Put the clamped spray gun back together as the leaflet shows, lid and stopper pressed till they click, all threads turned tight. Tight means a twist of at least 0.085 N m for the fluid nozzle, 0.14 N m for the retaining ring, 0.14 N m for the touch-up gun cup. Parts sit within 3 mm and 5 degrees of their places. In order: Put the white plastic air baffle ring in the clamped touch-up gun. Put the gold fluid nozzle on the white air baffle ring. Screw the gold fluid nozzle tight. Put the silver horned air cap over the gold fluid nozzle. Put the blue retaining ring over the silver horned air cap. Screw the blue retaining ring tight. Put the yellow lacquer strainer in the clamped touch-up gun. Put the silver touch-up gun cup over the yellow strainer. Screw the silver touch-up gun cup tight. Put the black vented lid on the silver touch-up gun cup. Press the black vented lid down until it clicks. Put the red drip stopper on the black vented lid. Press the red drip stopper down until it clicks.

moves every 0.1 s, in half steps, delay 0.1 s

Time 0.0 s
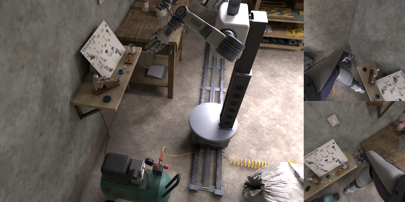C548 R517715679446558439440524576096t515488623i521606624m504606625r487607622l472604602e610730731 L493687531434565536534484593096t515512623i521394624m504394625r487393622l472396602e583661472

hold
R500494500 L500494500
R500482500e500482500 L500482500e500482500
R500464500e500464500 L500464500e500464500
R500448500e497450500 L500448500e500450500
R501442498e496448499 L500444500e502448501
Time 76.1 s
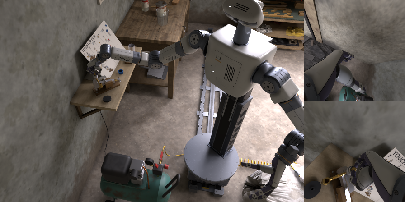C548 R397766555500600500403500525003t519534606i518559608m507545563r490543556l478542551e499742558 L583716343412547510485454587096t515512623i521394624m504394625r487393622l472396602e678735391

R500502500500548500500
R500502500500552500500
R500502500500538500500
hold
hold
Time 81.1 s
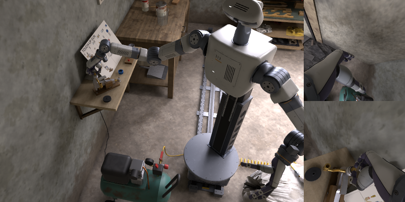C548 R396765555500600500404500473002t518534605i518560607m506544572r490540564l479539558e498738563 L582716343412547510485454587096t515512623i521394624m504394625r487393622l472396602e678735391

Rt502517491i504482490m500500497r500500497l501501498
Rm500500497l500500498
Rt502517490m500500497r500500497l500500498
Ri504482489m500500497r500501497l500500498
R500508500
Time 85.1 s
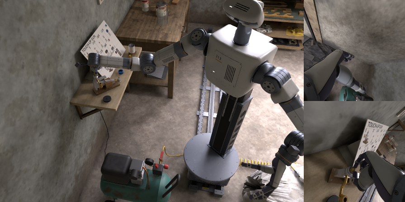C548 R398765554500600500472500596002t513535606i520558607m506545563r490543556l478541551e487731536 L583716343412547510485454587096t515512623i521394624m504394625r487393622l472396602e678735391

hold
R496506499t506510495i501491495
R500502500t499500500i500499500
R502500501t500498500i500502500
Rt500495500i500504500
Rt501493502i499507500m500499503r500499502l500499501
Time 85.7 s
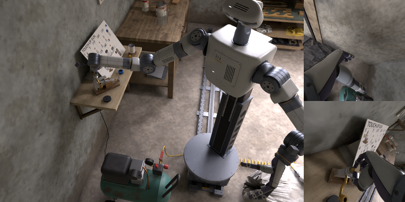C548 R398765554500600500473500596003t513534605i519559607m506545563r490543556l478541551e487732537 L582716343412547510485454587096t515512623i521394624m504394625r487393622l472396602e678735391

Rt503494501m500499506r500497503l501497503
Rt503498500i498504500r500498506l501498505
R500496500t503500500i499501501m500500506r500499504
R500486500t502501500m500500506r500500503
R500472500r500500502l500501503
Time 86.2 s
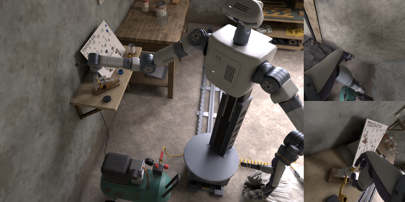C548 R398765554500600500473500596012t516528606i518566608m506544570r490541561l479539556e487732536 L582716343412547510485454587096t515512623i521394624m504394625r487393622l472396602e678735391

R500466500r500500502
R500468500r500500502
R500480500r500500502l500500502
Rr500500502
Rr500500502
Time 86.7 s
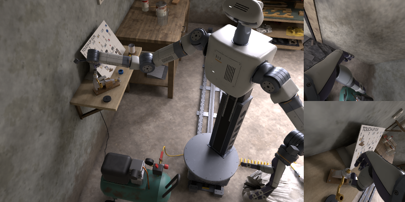C548 R398758554500600500473500596011t517528607i518565608m506544574r490540564l478540559e486730537 L582716343412547510485454587096t515512623i521394624m504394625r487393622l472396602e678735391

Rl501499500
hold
Rt500499501i499502502
Rt501493509i498509511
Rt501479517i497524517
Rt501469516i498532513
Rt499468508i500526505
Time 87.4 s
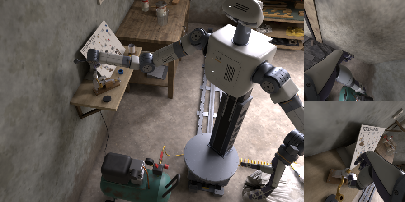C548 R398758555500600500473500596032t518516620i515582623m506544574r490540566l479539559e486730537 L582716343412547510485454587096t515512623i521394624m504394625r487393622l472396602e678735391

Rt498479501i501517499
Rt497489498
hold
hold
R513502509498498506500t500506501i500497501
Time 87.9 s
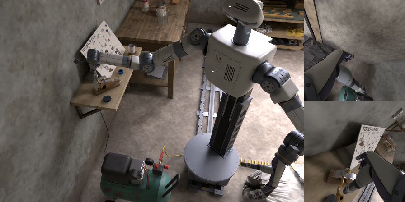C548 R398758554500600500473500596072t515488623i515606624m506544574r490540566l479539559e486730537 L582716343412547510485454587096t515512623i521394624m504394625r487393622l472396602e678735391

R529508521493496513500t500517502i500489502
R549526538490492520500t500516501
R562542547489488526500t500512500i500486500e591600565
R570558553488488531500t500509500i500489500
R572564554486488534500t500514500i500489500
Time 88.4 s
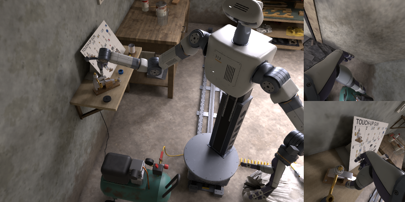C548 R408764561486599494467501594047t515505624i515591626m506544574r490540566l479539559e498744545 L582716343412547510485454587096t515512623i521394624m504394625r487393622l472396602e678735391

R572568554486486534500t500514500i500488500
R574568555486486534500t500511500i500489500
R574570555486486534500t500502500i500490500
R572570554486488534500t500501500i500495500
R570568553487488532500t500499500i500498500
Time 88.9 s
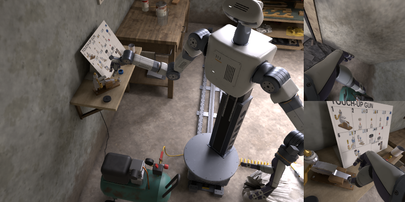C548 R424780574460589479456502590025t515519625i516574626m506544574r490540566l479539559e529764556 L582716343412547510485454587096t515512623i521394624m504394625r487393622l472396602e678735391

R564560548486490530500t500506499i500494499m500500499r500500499e617518525
R551548539491492523500t500502499i500497499m500500501r500500501
R533532526493494517500t500508499i500492499m500500499r500500499l500501499
R517518514t499499500i499502500m500500501r500500501l500500501
hold
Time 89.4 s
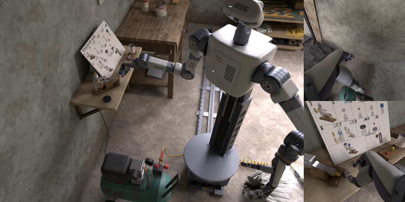C548 R436791583445577468450500586016t515524624i516568625m506543573r490540565l479539559e555769560 L583716343412547510485454587096t515512623i521394624m504394625r487393622l472396602e678735391

R500502500l500500501
Rt500498500
hold
R493508495
R483520490
R476530485
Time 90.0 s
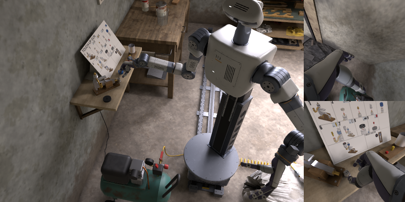C548 R436792583445577468449500586021t515521624i515572625m507544574r490540566l479539560e556769561 L582716343412547510485454587096t515512623i521394624m504394625r487393622l472396602e678735391

R476532485
R481528489
R484522491
R490516493
hold
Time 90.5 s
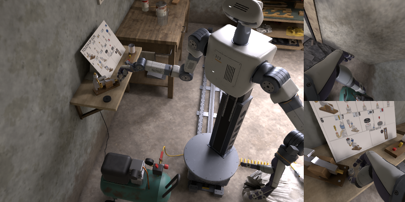C548 R431799580445577468449500586021t515521624i515572625m507544574r490540566l479539560e551770557 L582716343412547510485454587096t515512623i521394624m504394625r487393622l472396602e678735391

hold
hold
Rt500505500i500496500
hold
hold
Rt500503500i500496500
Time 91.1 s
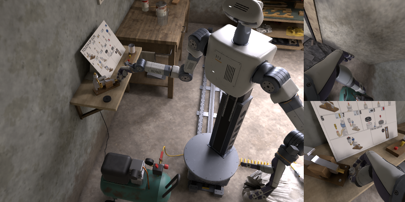C548 R431800580445577468449500586016t515525624i515569625m507543574r490540566l479539560e551770557 L582716343412547510485454587096t515512623i521394624m504394625r487393622l472396602e678735391

Rt500503500
Ri500496500
Rt500503500i500496500
Rt500503500i500496500
Rt500504500i500496500
Rt500501500i500499500
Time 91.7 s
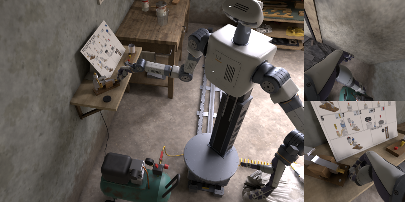C548 R431800580445577468449500586010t515529624i515564625m507543574r490540566l479539560e551770557 L582716343412547510485454587096t515512623i521394624m504394625r487393622l472396602e678735391

Rt501505498i501495498m500500499r500500498l500500499
Rt501509497i502490497m500500497r500500497l500500497
Rt501510497i502490497l501500497
Rm500500497r500500497
Rt501510498i501490497m500500497r500500497l501501497
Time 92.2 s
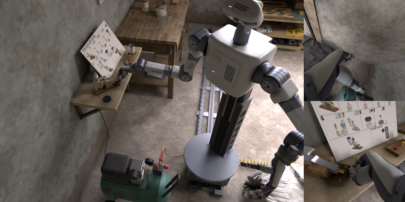C548 R431800580445577468449500586008t515530624i516562625m507544572r490540563l479539557e551770557 L582716343412547510485454587096t515512623i521394624m504394625r487393622l472396602e678735391

Rm500500497
Rm500500497r500500497
R500498500m500500497r500500497l500500498
R500486500
R500472500m500500497r500501497l500500498
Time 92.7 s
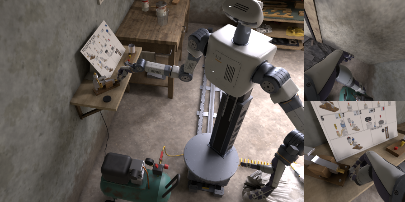C548 R431800580445577468449500586008t515530624i515562625m507544567r491540559l479540554e551770557 L582716343412547510485454587096t515512623i521394624m504394625r487393622l472396602e678735391

R500460500
R500456500m500500497r499501498l500501498
R500448500500504500500
R501438498500508500500
R501418498500514500500m500501499r500502499l500501499
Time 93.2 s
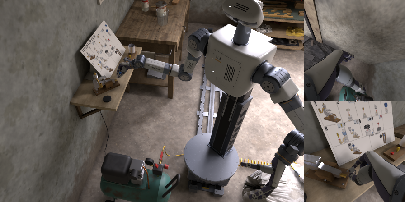C548 R431789580445577469451500587008t515530624i515562625m507544564r490541556l478541551e550769558 L582716343412547510485454587096t515512623i521394624m504394625r487393622l472396602e678735391

R501402498500520500500e468500487
R500388497500524500500e456496486
R500388497500524500500e446492486
R498386496500524500500e438488487
R495392494500524500500
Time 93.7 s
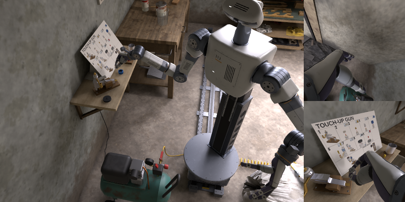C548 R431765580440577479467500594008t515530624i515562625m507545563r490543556l478542551e542769554 L582716343412547510485454587096t515512623i521394624m504394625r487393622l472396602e678735391

R483406483500524500500
R465430470500522500500
R442458454500524500500
R424480441500524500500e420466457
R412494430500524500500e420462450
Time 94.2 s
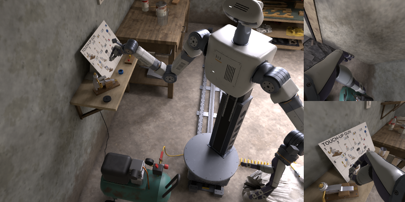C548 R423747573437577491486500599008t515530624i515562625m507545563r490543556l478542551e524764548 L583716343412547510485454587096t515512623i521394624m504394625r487393622l472396602e678735391

R409498428500524500500e421456446
R410500426500522500500
R414502431500522500500
R435520446500520500500
R458538465500518500500
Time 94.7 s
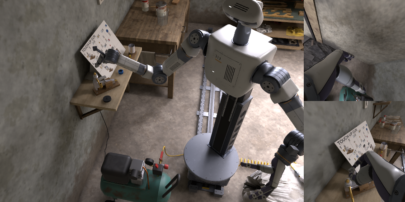C548 R401747557436577504506500600008t515530624i515562625m507545563r490543556l478542551e505753535 L582716343412547510485454587096t515512623i521394624m504394625r487393622l472396602e678735391

R482546484500512500500
R493540495
R500526500500502500500
hold
hold
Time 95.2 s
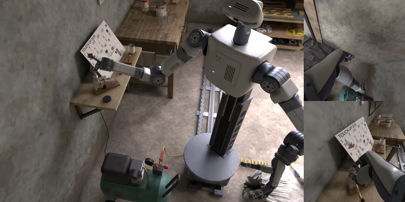C548 R398755554437577509513500599008t515530624i515562625m507545563r490543556l478542551e502750530 L582716343412547510485454587096t515512623i521394624m504394625r487393622l472396602e678735391

hold
R501500498500504500500
R501500498500508500500
R501502496500512500500
R501502496500514500500
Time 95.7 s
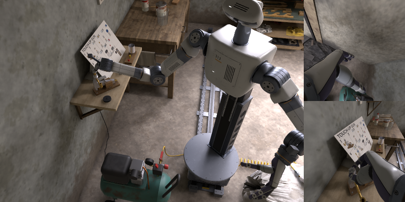C548 R398755554437577511517500599008t515530624i515562625m507545563r490543556l478542551e501750529 L582716343412547510485454587096t515512623i521394624m504394625r487393622l472396602e678735391

R501504496500512500500
R501506498500508500500
R500510500
R500510500
R500510500
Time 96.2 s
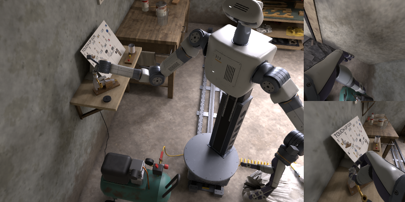C548 R398757553438577515524500597008t515530624i515562625m507545563r490543556l478542551e500748527 L582716343412547510485454587096t515512623i521394624m504394625r487393622l472396602e678735391

R500510500
R500512500
R500512500
R502512501
R502510501
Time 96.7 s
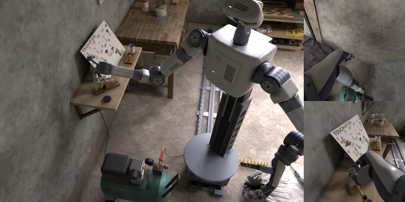C548 R398760553438577515524500597008t515530624i515562625m507545563r490543556l478542551e501749527 L582716343412547510485454587096t515512623i521394624m504394625r487393622l472396602e678735391

R500508500
hold
hold
hold
R500502500t500508498i501493498
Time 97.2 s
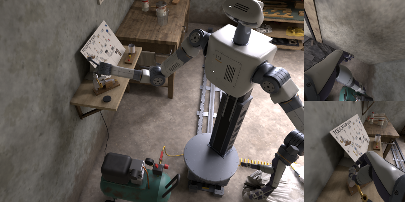C548 R398761553438577515524500597008t516530624i515562625m507545563r490543556l478542551e501749527 L583716343412547510485454587096t515512623i521394624m504394625r487393622l472396602e678735391

R500500500t500503499i500498499
R500498500t500499500i500501500
Rt500497500i500503500
R500500500t500495500i500505500
Rt500493500i500507500m500499505r500498504l500498504
Rt500495500i500505500m500499506r500499504l500499503
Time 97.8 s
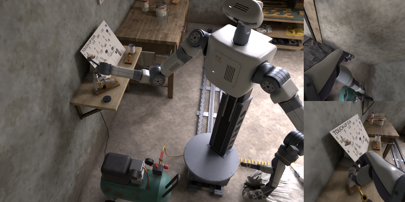C548 R398760553438577515524500597013t516528624i515566625m507545563r490543556l478542551e501749527 L582716343412547510485454587096t515512623i521394624m504394625r487393622l472396602e678735391

R500498500m499500507r500498507l501498506
R500482500m499500506l501499503
R500462500t500496500i500504500m500500505r500500504l500500502
R506444509500496497500t500491500i500510500r500500502l500500502
R515436520501490496500m500500502r500500502l500499502e494496523
